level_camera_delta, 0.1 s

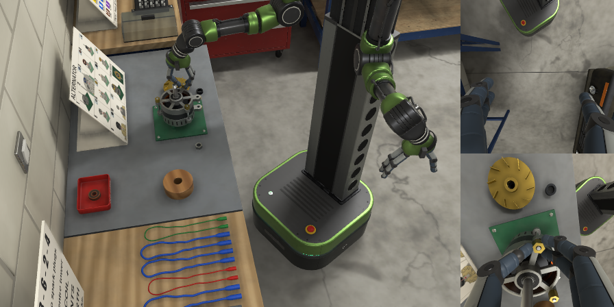R -217 1303 1473, 5 100 0, 100 -5 -1, 11, tips 0 -15 145, 12 15 146, -12 12 147. L 493 1183 939, 0 100 0, 100 0 6, 126, tips 0 75 145, 12 -74 147, -12 -74 147. Base. Camera 1439, -2 76 65, 100 3 0

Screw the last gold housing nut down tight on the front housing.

R500500501500562500489t500503499i500497499m500497499 L500500500 B500500500
